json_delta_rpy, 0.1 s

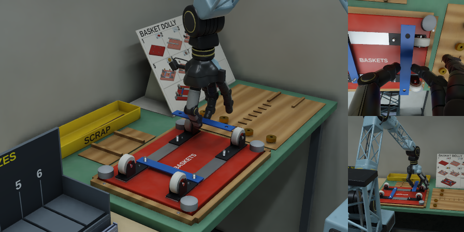R 688 -96 106, 1 -5 -100, 11 -99 6, 22, tips 0 -24 176, 30 94 176, 0 21 178, -30 94 176. Base. Camera -117 961 695, 60 -69 -40, -76 -66 1

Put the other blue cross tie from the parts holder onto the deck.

{"arm": {"position": {"x": -4.7, "y": 8.3, "z": -11.5}, "rotation": {"roll": 0.0, "pitch": 0.2, "yaw": 0.4}, "grip": 0.05}}
